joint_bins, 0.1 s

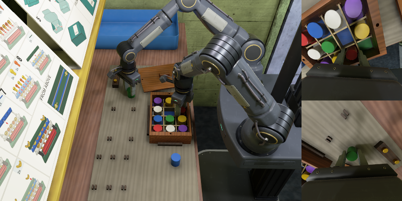R joints 0 55 13 75 -36 59 -17, 574 -141 59, 0 0 -100, 71 -70 0, 35. L joints -28 46 12 112 -38 42 41, 345 -24 66, 0 0 -100, -50 -87 0, 41. Torso joints 510. Base. Camera 453 840 1050, 2 -68 -73, -100 -2 0

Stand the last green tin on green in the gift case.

128 128 128 128 128 128 128 2 128 127 128 128 128 129 128 116 128 128 128 128
